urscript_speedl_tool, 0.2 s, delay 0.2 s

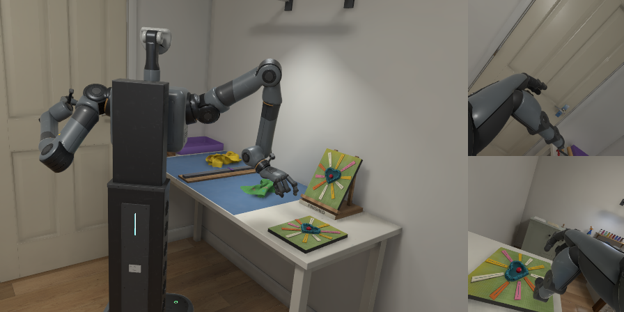R 255 536 1422, 46 87 -17, 43 -39 -81, 39, tips 17 8 115, 27 84 117, 6 44 75, -13 40 67. L -727 302 1856, 42 12 90, 89 11 -44, 96, tips 17 13 122, 29 -106 123, 6 -107 125, -18 -107 121. Camera 683, 2 27 96, 100 -8 0

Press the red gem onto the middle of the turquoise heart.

halt
